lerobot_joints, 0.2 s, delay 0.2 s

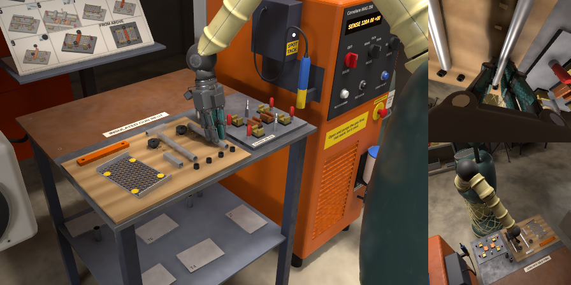R joints 138 10 8 106 -10 -48 26, 677 -208 38, -24 8 -97, -30 -95 -1, 17. Torso joints 575. Camera 124 692 646, 45 -73 -52, -85 -52 -1
{"j1.pos": 138.5, "j2.pos": 9.9, "j3.pos": 7.8, "j4.pos": 105.6, "j5.pos": -10.3, "j6.pos": -48.2, "j7.pos": 26.1, "grip.pos": 15, "t1.pos": 575.1}

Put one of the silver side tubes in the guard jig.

{"j1.pos": 143.1, "j2.pos": 12.2, "j3.pos": 8.0, "j4.pos": 105.5, "j5.pos": -15.4, "j6.pos": -54.6, "j7.pos": 17.1, "grip.pos": 0, "t1.pos": 575.0}
